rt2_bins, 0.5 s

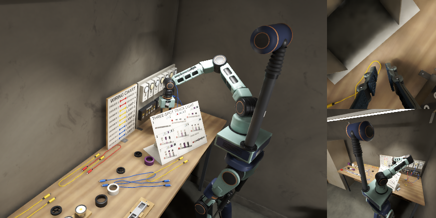R 518 117 113, -3 3 -100, 54 84 1, 25. Base. Camera -421 1309 1036, 55 -68 -48, -74 -67 10

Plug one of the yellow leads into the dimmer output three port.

0 128 128 129 128 128 128 209 128 128 128
